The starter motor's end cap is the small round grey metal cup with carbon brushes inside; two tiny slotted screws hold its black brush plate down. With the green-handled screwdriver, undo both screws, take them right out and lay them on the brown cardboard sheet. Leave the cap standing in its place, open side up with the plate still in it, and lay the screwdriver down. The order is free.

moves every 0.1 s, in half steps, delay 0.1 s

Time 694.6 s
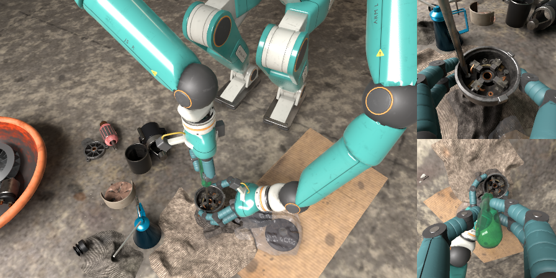C551 R495644352502600499484501599013t500485645i512512645m488518646e446543392 L497692358417551522526502596073t500546645i512457646m488457646e574593350

R499498503499606498500 L498500501500486500500
R497500502499608498500e497494499 L499500503500486500500
R498500504501608497500 L498498501500486500500
R499498503501608497500e501496497 L498498501500486500500
R498500504502608499500 L498500501500486500500
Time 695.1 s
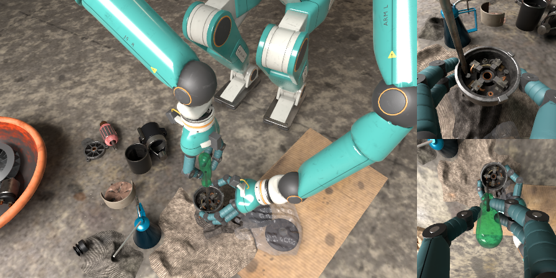C551 R495644352502600498581500558013t500485645i512512645m488518646e445542392 L496692358415551509512502599073t500546645i512457646m488457646e580595353

R499500503502606499500e502498499 L498500501500486500500
R499500503502608496500e500494500 L497498499500488500500
R498500501502608496500 L497500502500488500500
R497500499502608496500 L497500502500486500500
R497500499502606496500e497494502 L497500502501486502500
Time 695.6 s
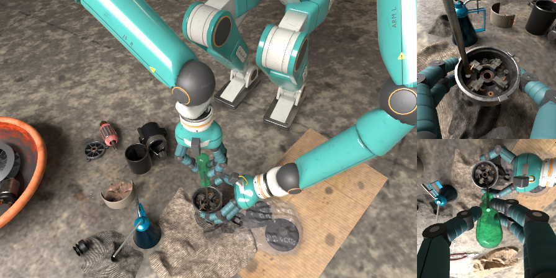C551 R494644353502600499596497472013t500485645i512512645m488518646e445542392 L496692358414551500501502600073t500546645i512457646m488457646e586599358

R496500500504606495500 L497498499501486502500
R496498500504608495500 L497498499500486500500
R496500500506608494500e494496502 L497500502500486500500
R494500499506606494500 L497500502498486501500
R493500497507606496500 L498498501498486501500
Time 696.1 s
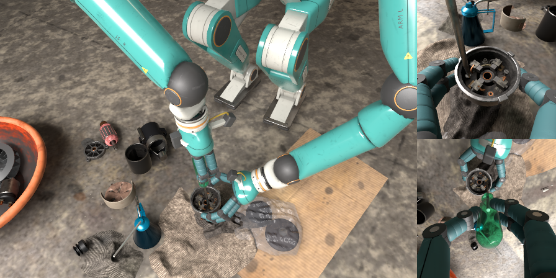C551 R493644353506600500517499402013t500485645i512512645m488518646e444541392 L495692358415551487486502599073t500546645i512457646m488457646e590603365

R492500498508606495500e492496503 L497498502500486500500
R492500498510606494500 L498500501500488500500
R490500499510608494500 L497500502500488500500
R490502499511608491500e486496504 L497500499500486500500
R488500500512606493500e489494502 L497498502500486500500
